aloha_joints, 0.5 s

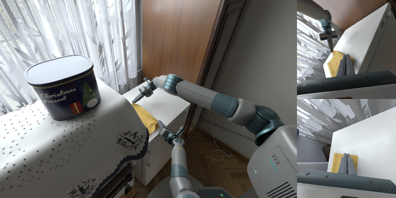R joints 98 28 129 67 113 69 -52, 680 -718 897, 71 12 -70, -56 -50 -66, 2. L joints 70 -21 -111 75 -9 -29 -128, 484 -498 899, 31 -90 -30, -77 -5 -63, 1. Torso joints 714. Camera 603 170 1731, -4 -74 -67, -100 3 2
[1.230, -0.368, -1.932, 1.304, -0.165, -0.506, -2.229, 0.01, 1.713, 0.495, 2.248, 1.168, 1.974, 1.202, -0.910, 0.01, 0.714]

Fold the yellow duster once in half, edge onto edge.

[1.216, -0.378, -1.949, 1.280, -0.205, -0.463, -2.244, 0.00, 1.668, 0.533, 2.266, 1.129, 2.017, 1.237, -0.912, 0.00, 0.714]
